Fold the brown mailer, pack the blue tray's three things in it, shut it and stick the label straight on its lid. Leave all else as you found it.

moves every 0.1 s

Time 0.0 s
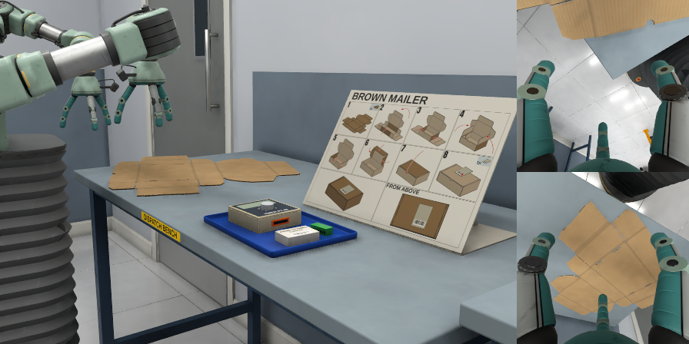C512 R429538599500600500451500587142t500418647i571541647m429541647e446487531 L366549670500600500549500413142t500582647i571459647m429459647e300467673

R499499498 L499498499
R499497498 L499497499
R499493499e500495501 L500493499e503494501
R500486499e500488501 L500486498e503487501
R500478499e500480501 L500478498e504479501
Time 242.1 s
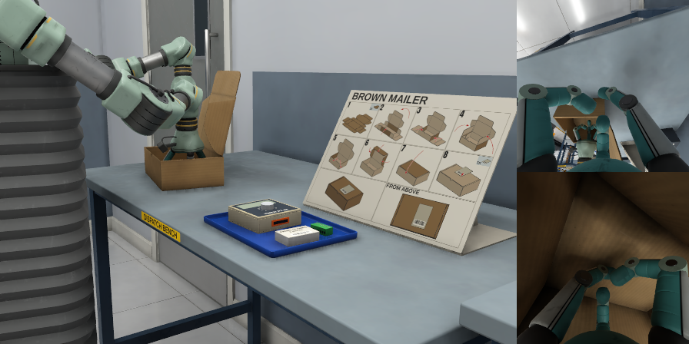C512 R451584614498600508464491593020t500516637i517510608m484510609e439527540 L439550703506599484566509575009t500500647i517491608m483490609e374510683

Rt500474516
Rt500472517
Rt500469517 L501500500
Rt500467518
Rt500465518
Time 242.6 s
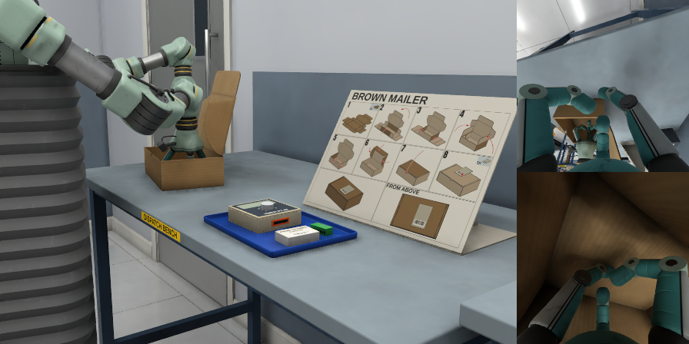C512 R450583615498600509464491593019t500514638i517510608m484510609e439527540 L439550704506599484566509575009t500500647i517491608m483490609e375510683

Rt500464518 L500499500
Rt500462518
Rt500460518
Rt500459517
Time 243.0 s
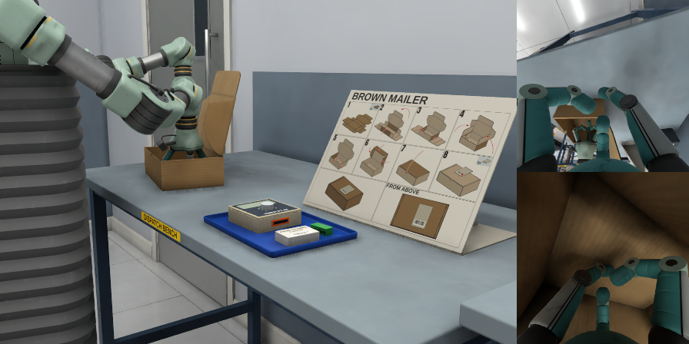C512 R450583615498600509464491593017t500512640i517510608m484510609e439527541 L439550704506599484566509575009t500500647i517491608m483490609e375510683

Rt500459517 Lt500501501i500500502m500500501
Lt500516506i505497515m495497515
Lt500545509i522487534m478487534
Lt500565503i544475536m456475536
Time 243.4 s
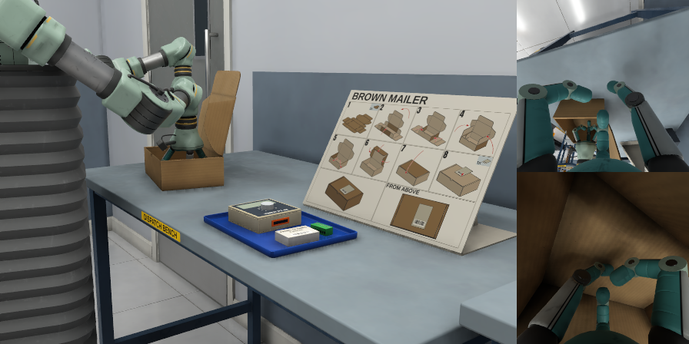C512 R450583616498600509464491593016t500510641i517510608m484510609e439527541 L439550704506599484566509575044t500527655i527484633m473484633e375510683

Lt500560496i546473524m454473524
hold
Lt500521493i517490499m483490499
hold
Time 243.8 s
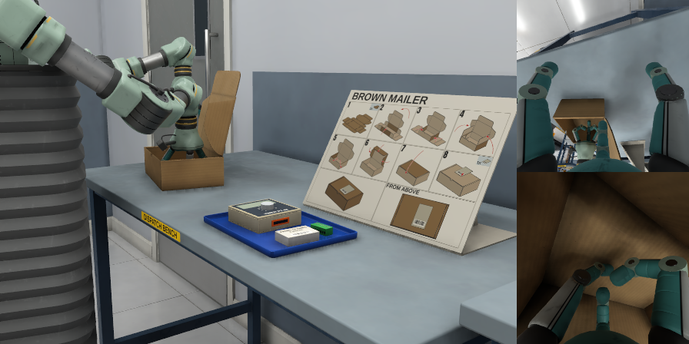C512 R450583616498600509464491593016t500510641i517510608m484510608e439527541 L439550704506599484566509575139t500576649i568461648m432461648e375510683

hold
L516503503500501500500
Rt500461516 L531506504500502500500t500501500
L539508497
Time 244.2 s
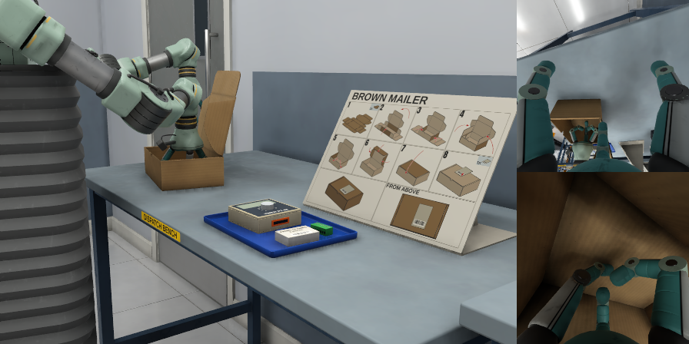C512 R450583616498600509464491593016t500510641i517510608m484510608e439527541 L444551705506598483566509574142t500582647i571459647m430459647e380509681

L535506486500502500500
L521502476
L505498470501500499500
L485495472501499498500
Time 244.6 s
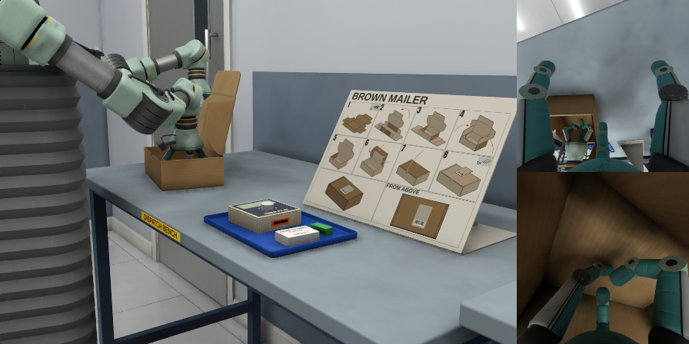C512 R450583616498600509464490593016t500510641i517510608m484510608e439527541 L451552698506598484567508574142t500582647i571459647m430459647e387509677

L469493475501498498500
L460495476501496497500
L458498473501494496500
L464499466500492498500m499499499e452513512
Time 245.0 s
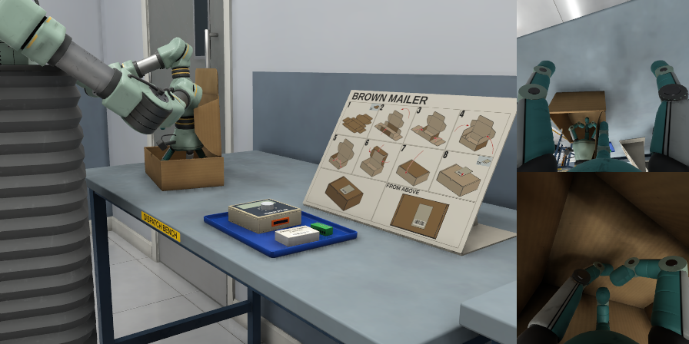C512 R450583616498600509464491593016t500509641i517510608m484510609e439527541 L439551691511598486563504578142t500582647i571459647m430463648e371515682

L472498459498489501500m499497499
L487494454497483504500m498494498
L500491453497476505500m496492497
L515491455497471504500m494490496
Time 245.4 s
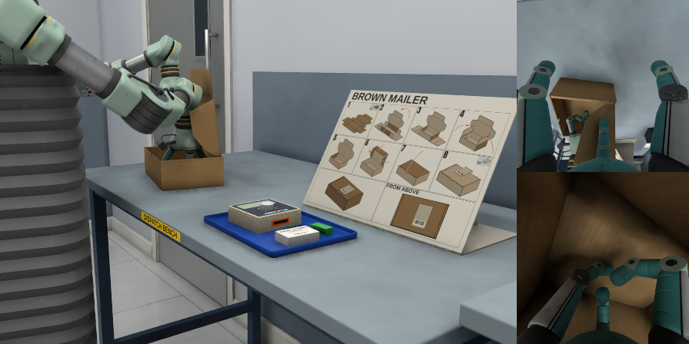C512 R450583616498600509464491593016t500509641i517510608m484510609e439527541 L435550678511599487546507589142t500582647i571459647m435464649e362515685

L526495459498469502500m491489495
L533501464499469501500m490490495e530505487
L536508469499471500500m489490494
L532511477500476500500m488493494
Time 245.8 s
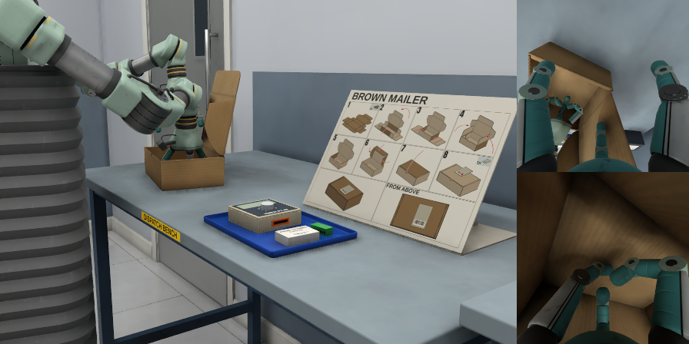C512 R450583616498600509464491593016t500509641i517510608m484510608e439527541 L444551667513599489515509599142t500582647i571459647m431455646e370515683

L525510485500482500500m490496495
L516507493500489500500m492498497
hold
L505502498501497500500m493499498
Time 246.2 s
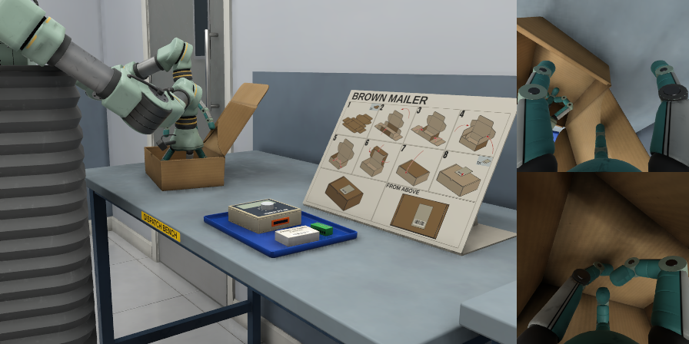C512 R450583616498600509464491593016t500509641i517510608m484510608e439527541 L448553664515598490503509600142t500582647i571459647m429453645e374517679

Lm494501498
L502500499501499500500
Lm494502498
L500499500m494503498
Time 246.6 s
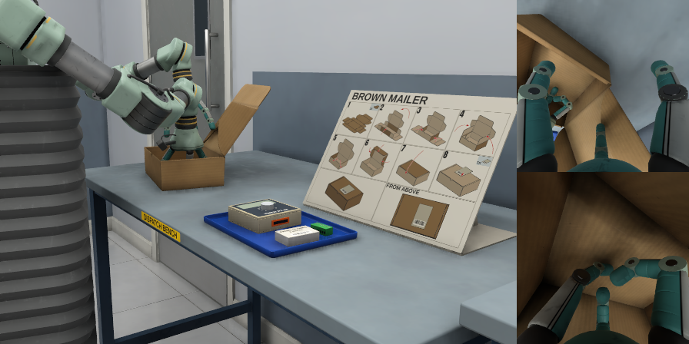C512 R450583616498600509464491593016t500509641i517510608m484510608e439527541 L448553664516598491502509600142t500582647i571459647m429454646e374517679

L491495498500503501500m494504498
L481490497500508501500m494504498
L473488504501515501500m494505499
L470488514501521500500m496505499
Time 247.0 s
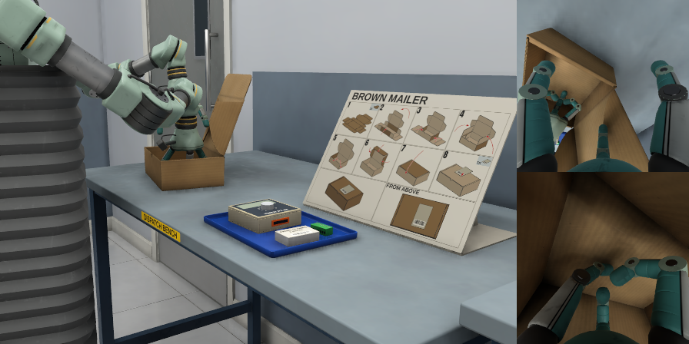C512 R450583616498600509464491593016t500509641i517510608m484510608e439527541 L443550663514598490512509599142t500582647i571459647m424458645e371516682

L473490525500525500500m498504500
L479492532500527500500m500503501e483495508
L487495537500527501500m501501501
L495497540500526500500m502501501
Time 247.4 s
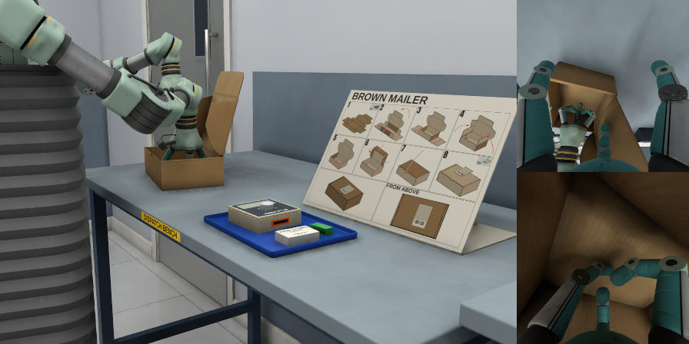C512 R450583616498600509464491593016t500509641i517510608m484510608e439526541 L436548674511598486540509591142t500582647i571459647m424461645e364514685

L503500541500523500500m503499501
L504502538500519500500m504498501
R499514494 L489504521501508501500
R499511496 L468506502502495501500e467503508
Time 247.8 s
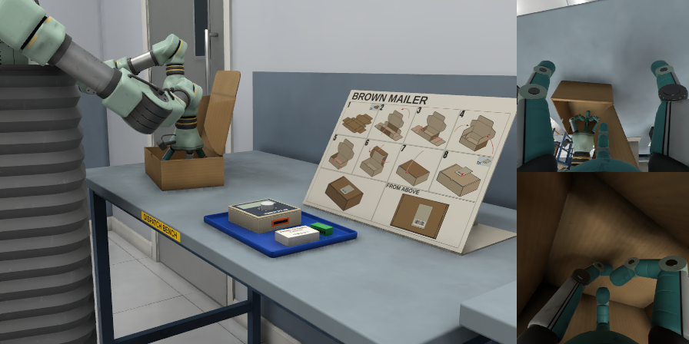C512 R450582616497600509464491593015t500509641i517510608m484510609e439526541 L435549684508598484555509583142t500582647i571459647m428459646e366513685

R498508498 L450507486502485501500e446503512
R498506500t500462515 L441507478502479501500e436500512
R499505500t500462514 L438507474502477502500e434494511
R499503500t500463513 L441507473501478502500e438490509
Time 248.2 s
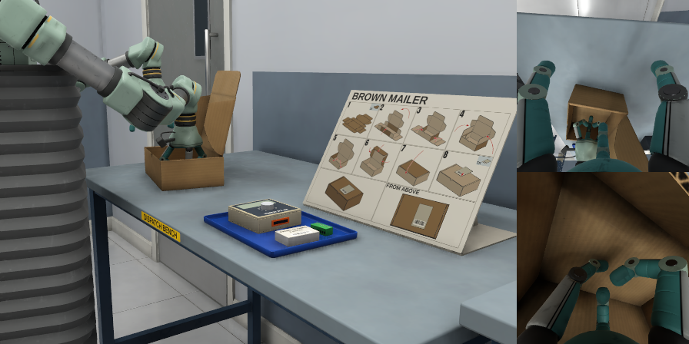C512 R449581618498600508464492593010t500500646i517510608m484510608e439525543 L417552678510599489536507593142t500582647i571459647m428459646e347513689

R500502499 L457505478501484502500
R500500499t500469510 L476502486500491501500
R501499499
R501497501
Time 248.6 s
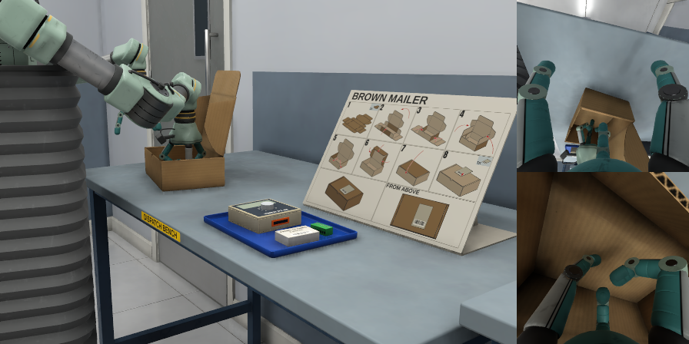C512 R449579619498600507464493593019t500486652i517510608m484510608e439524545 L409553674510599490526507596142t500582647i571459647m428459646e336510691

R500490500t500483505 L499499499
R499480498t500486504
R497463491t500497501
R493447484t500518495
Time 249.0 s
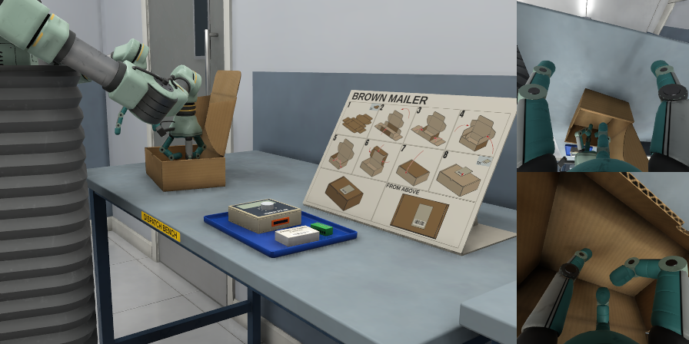C512 R449572619498600506464494593027t500473656i517510608m484510608e440521545 L409553674510599490526507596142t500582647i571459647m428459646e335510691

R482440478501501500500t500525492
R472442473t500519493
R467449465t500513495e526472477
R469455456t500506497e527471471
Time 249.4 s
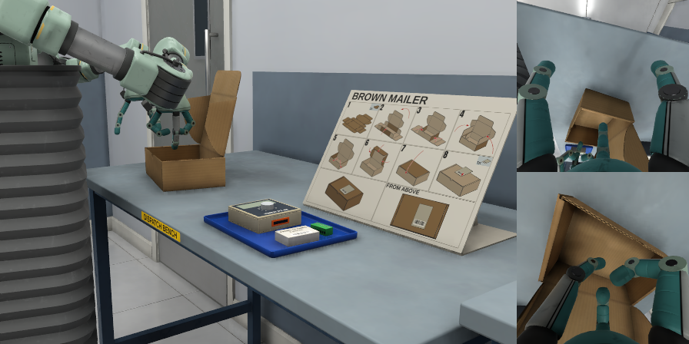C512 R441555610499600508465492593011t500498648i517510608m484510609e449513539 L409553674510599490526507596142t500582647i571459647m428459646e335510691

R476461446e527471463
R483467442e526472458
R490477454e518480468
R494487472
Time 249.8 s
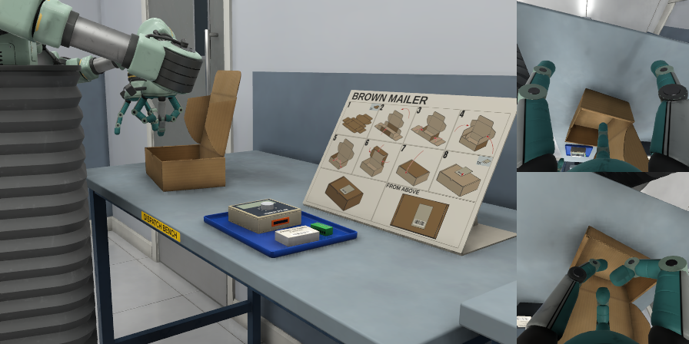C512 R436545595498600508465492593010t500500647i517510608m484510609e457505526 L409553674510599490526507596142t500582647i571459647m428459646e335510691

hold
hold
hold
hold
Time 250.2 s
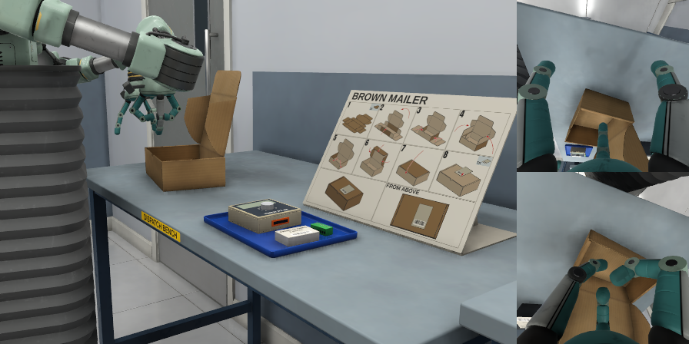C512 R436545593498600507465493593010t500500647i517510608m484510609e458503525 L409553675510599490526507596142t500582647i571459647m428459646e335510691

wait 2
R499499498 L499498498
R499499498 L499498498
hold
L499498498
hold
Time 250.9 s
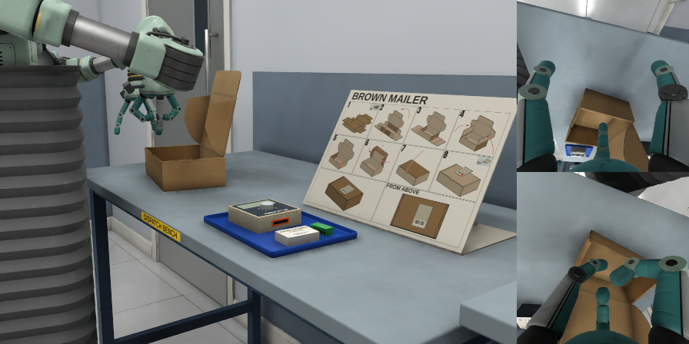C512 R436545593498600507465493593010t500500647i517510608m484510609e458503524 L409553674510599490526507596142t500582647i571459647m428459646e335510691

hold
Rt500496502i501500504m499500504
Rt500476507i508505521m492505521
Rt500451508i529517537m471517537
Rt500433501i543525534m457525534
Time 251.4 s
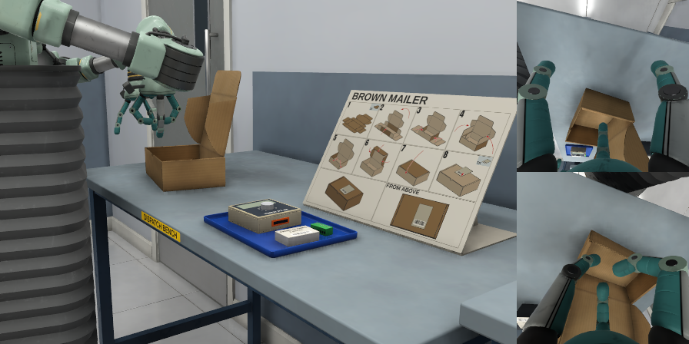C512 R436545593498600507465493593036t500478653i524514629m476514629e458503524 L409553674510599490526507596142t500582647i571459647m428459646e335510691

Rt500441494i546527518m454527518
hold
Rt500484494i515509498m485509498
Ri505503499
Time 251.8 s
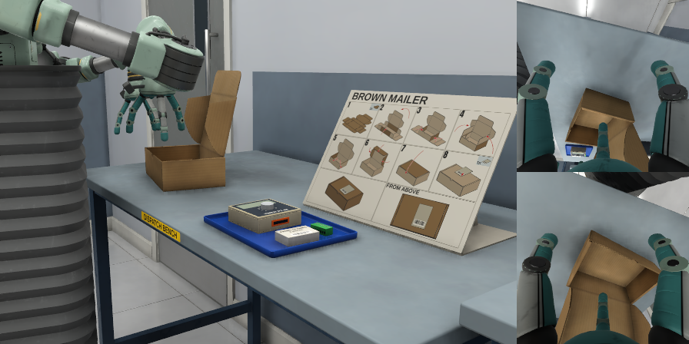C512 R436545593498600507465493593142t500420648i569540647m431540647e458503524 L409553674510599490526507596142t500582647i571459647m428459646e335510691

hold
R500499498
R502500495500501500500
R507502490499504501500
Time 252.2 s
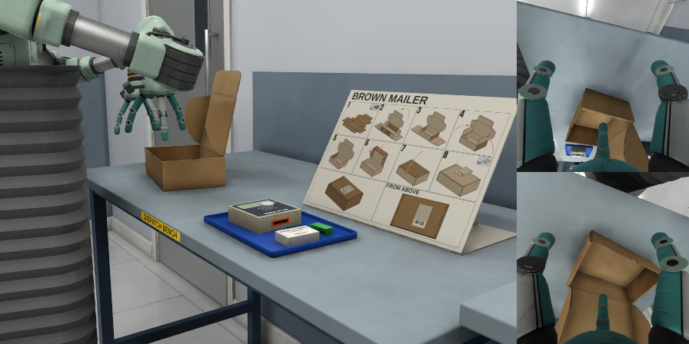C512 R436545593498600507465493594142t500418646i571541647m430541647e458503524 L409553674510599490526507596142t500582647i571459647m428459646e335510691

R512504484499508502500
R518507476499512502500
R524509468499517503500
R528512460498520503500
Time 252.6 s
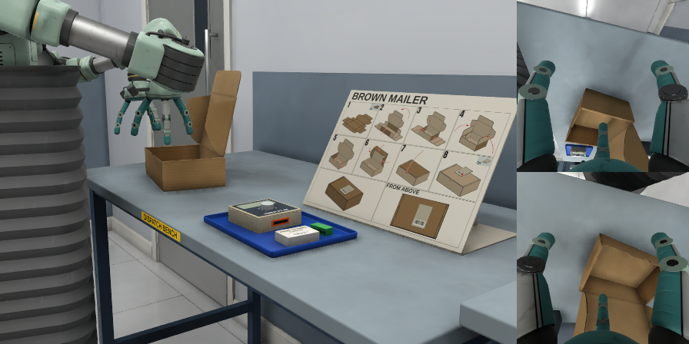C512 R441547587496600506476494597142t500418646i571541647m429541647e460504517 L409553674510599490526507596142t500582647i571459647m428459646e335510691

R532513451498524504500
R534515444498527504500
R536515436498530503500
R536515429497532503500
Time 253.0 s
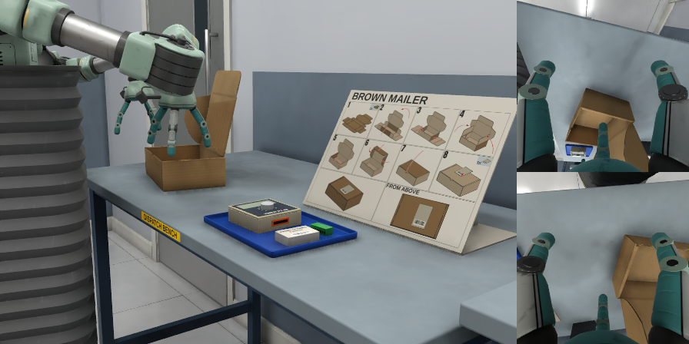C512 R452552570494600505505495600142t500418646i571541647m429541647e460505498 L409553674510599490526507596142t500582647i571459647m428459646e335510691

R534514423497534503500
R532512418497535502500e484488424
R529510415497535501500e479484423
R525508412497535501500
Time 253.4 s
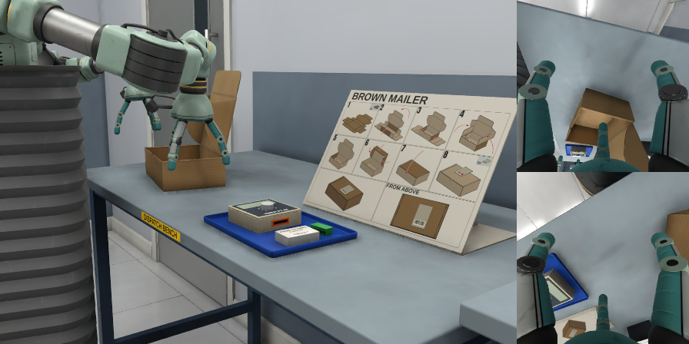C512 R463556546493600504541499591142t500418646i571541647m429541647e455502474 L409553674510599490526507596142t500582647i571459647m428459646e335510691

R521506411497535500500
R516503412497534500500
R512499415497533499500
R508497420497531498500
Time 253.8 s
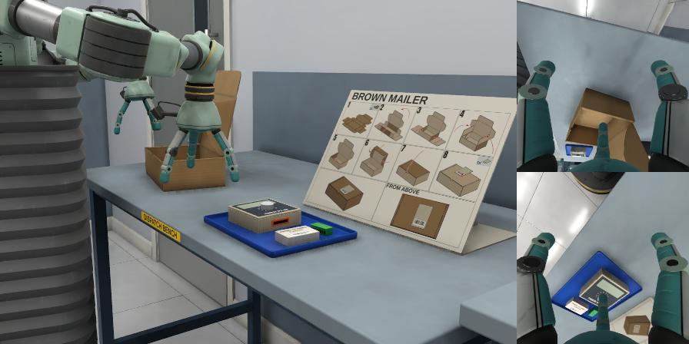C512 R469558518494600504572502569142t500418646i571541647m429541647e445496451 L409553674510599490526507596142t500582647i571459647m428459646e335510691

R505495426497528497500
R502494433497525497500
R499493441497522497500
R498493450497518498500
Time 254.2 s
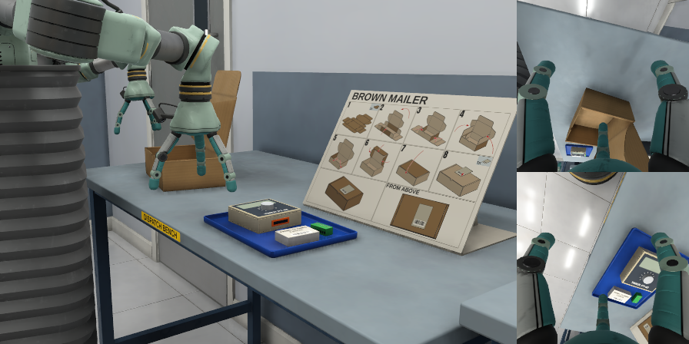C512 R470557496498600502589501545142t500418646i571541647m429541647e433489436 L409553674510599490526507596142t500582647i571459647m428459646e335510691

R497493460498514498500
R498495470499511498500
R498496481499507499500
hold
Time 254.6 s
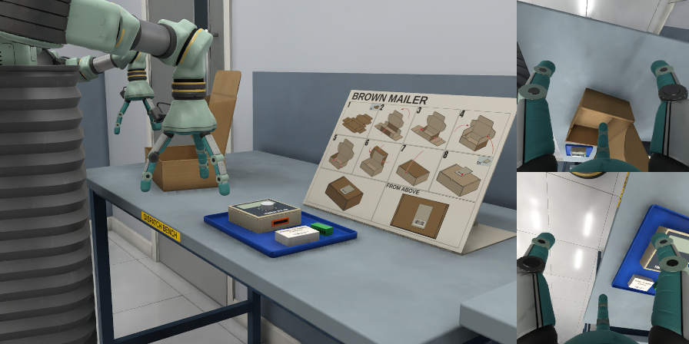C512 R470555485500600501595500532142t500418646i571541647m429541647e426485430 L409553674510599490526507596142t500582647i571459647m428459646e335510691

hold
hold
hold
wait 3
R498499501
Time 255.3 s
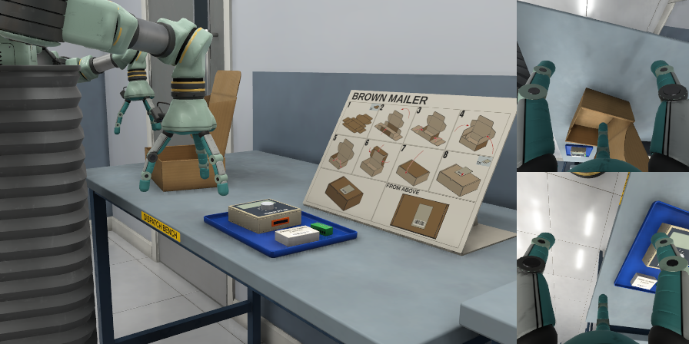C512 R470555484500600500595500531142t500418646i571541647m429541647e426485430 L409553674510599490526507596142t500582647i571459647m428459646e335510691

hold
hold
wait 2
R499496500e502496501 L499496500e502499499
R499489500e502489501 L499489500e502492499
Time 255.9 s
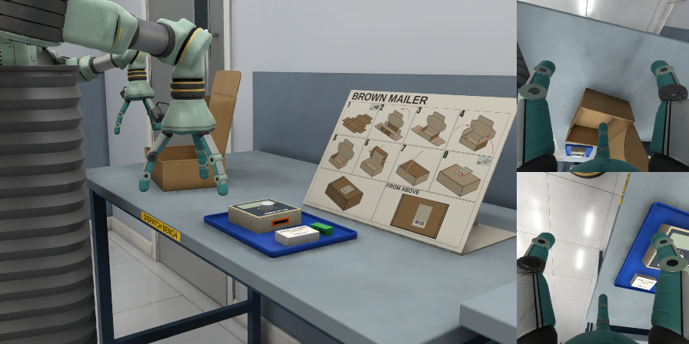C512 R470555484500600500595500531142t500418646i571541647m429541647e426485430 L409553674510599490526507596142t500582647i571459647m428459646e335510691

R499480500e502481501 L499481500e502484499
R499476500e502477501 L499476500e502478499
R499478500e502479501 L498478499e501480499
Le501487499
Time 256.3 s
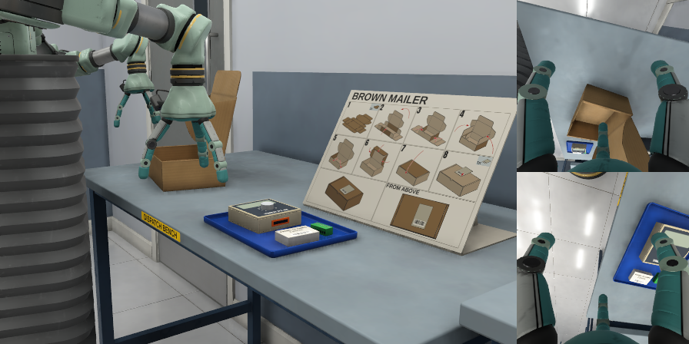C512 R470549484500600500595500531142t500418646i571541647m429541647e426478430 L409546674510599490526507596142t500582647i571459647m428459646e335504691

L499494499
hold
hold
L499498500
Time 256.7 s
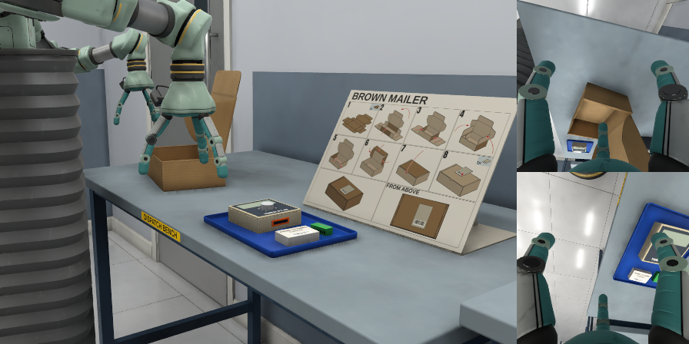C512 R470548484500600500595500531142t500418646i571541647m429541647e426476430 L409545674510599490526507596142t500582647i571459647m428459646e335502691

hold
R499498499
B500500501
B502501510
B507503527
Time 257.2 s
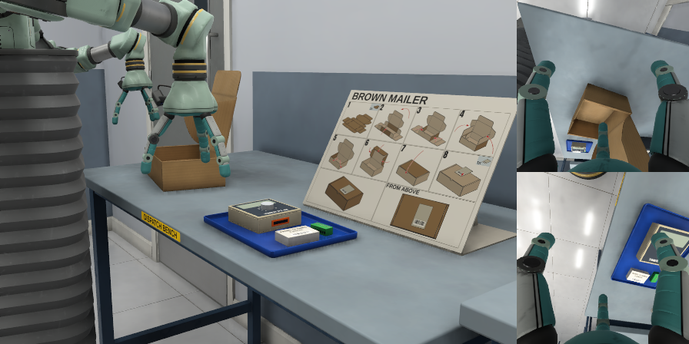C512 R471548487500600500594500533142t500418646i571541647m429541647e427476431 L406545675510599491524507597142t500582647i571459647m428459646e334502691

B511506544
B513507556
B514508561
B514507558
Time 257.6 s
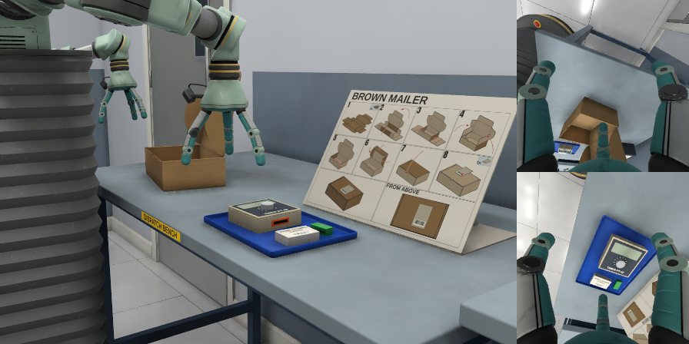C512 R484548510499600500589500546142t500418646i571541647m429541647e449477450 L393545687511599492509507599142t500582647i571459647m428459646e317502691

B512506548
B508504533
B503502515
hold
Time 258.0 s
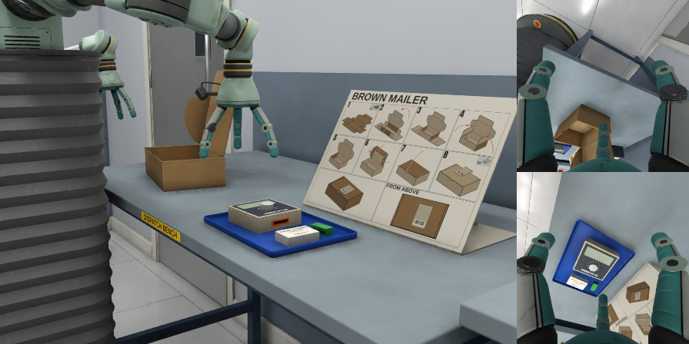C512 R490547528500600500583501555142t500418646i571541647m429541647e462476463 L381545694512599493499507600142t500582647i571459647m428459646e305502690

hold
R500499499
hold
hold
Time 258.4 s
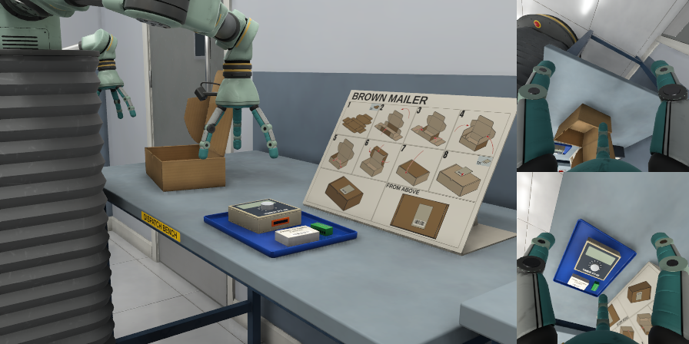C512 R490548527500600500583500555142t500418646i571541647m429541647e462476463 L381545694512599493499507600142t500582647i571459647m428459646e305502690

hold
hold
hold
hold
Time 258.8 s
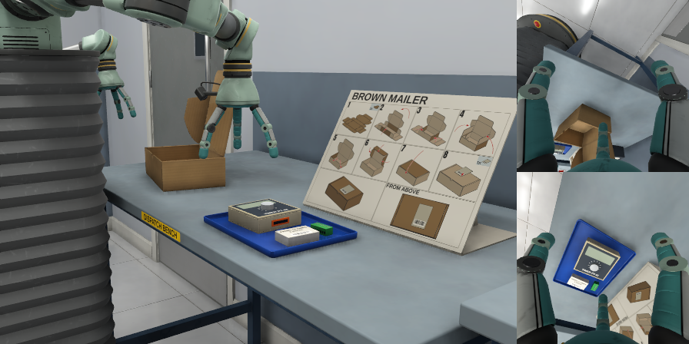C512 R490547527500600500583500555142t500418646i571541647m429541647e462476463 L381545694512599493499507600142t500582647i571459647m428459646e305502690

hold
hold
hold
R512501480t500509500i493496500m507496500
R525502459t500513500i489494500m510494500
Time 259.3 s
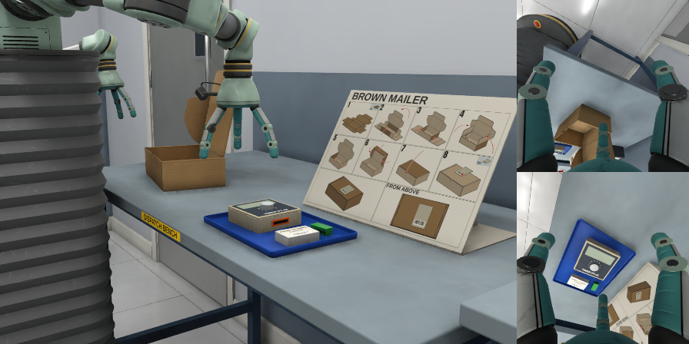C512 R491548526500600500583500555142t500420647i570540647m431540647e462476463 L381545694512599493499507600142t500582647i571459647m428459646e305502690

R536504442t500512500i490494500m510494500
R540505435t500508500i491495500m509494500
R542505434t500506500i491494500m509494500
R542505434t500505500i491494500m509494500
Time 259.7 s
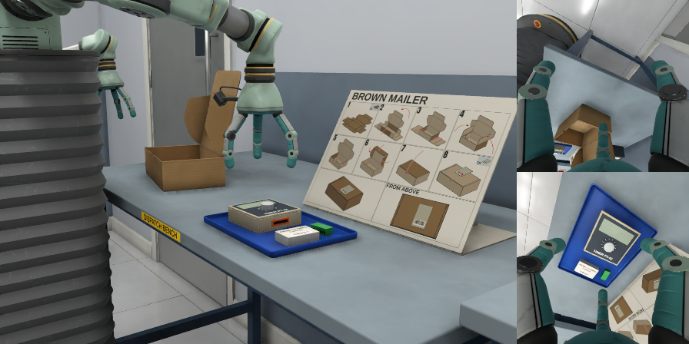C512 R503550507499600500583501555115t500434647i557533647m444532647e457473457 L381545694512599493499507600142t500582647i571459647m428459646e305502690

R540506437t500505500i491495500m509495500
R537510441t500506500i491495500m510495500
R527519455t500507500i490495500m510495500
R517526471t500508500i490494500m510495500
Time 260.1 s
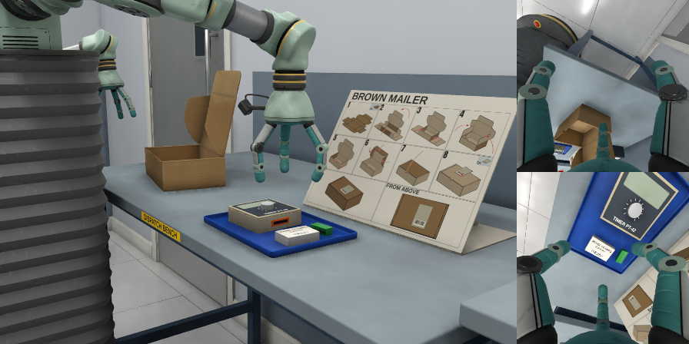C512 R515553489499600500584500555094t500441647i546527647m455526647e456473456 L381545694512599493499507600142t500582647i571459647m428459646e305502690

R507523486t500508500i491495500m504498500
Rt500508500i496497500m504497500
Rt500508500i497498500m503498500
Rt500501500i499499500m501499500
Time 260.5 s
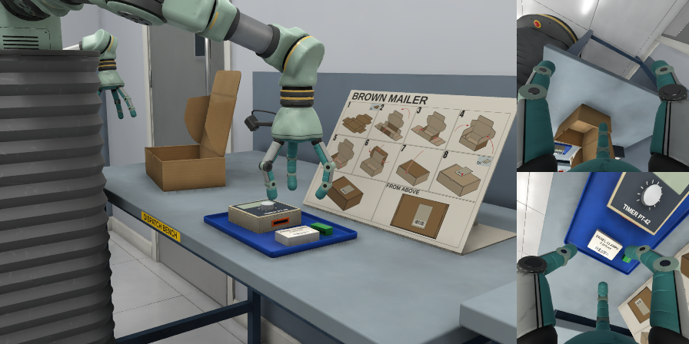C512 R517559485500600500583500555077t500451647i539522647m461523647e457475457 L381545694512599493499507600142t500582647i571459647m428459646e305502690

Rt500506499i490494498m509494498
Rt500503500i499500500m502499500
Rt500505500
Rt500503500i501501500m500500501
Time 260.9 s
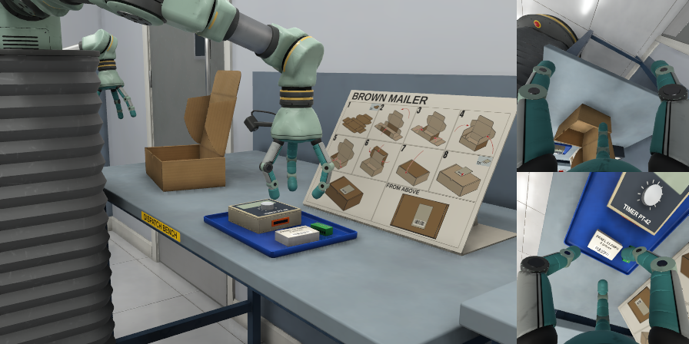C512 R517559485500600500583500555068t500455647i535520647m465520647e457475457 L381545694512599493499507600142t500582647i571459647m428459646e305502690

Rt500501500i499499500m501499500
Rt500504499i493495498m507496498
Rt500503500i500499500m501500500
Rt500505500i495497499m505497499
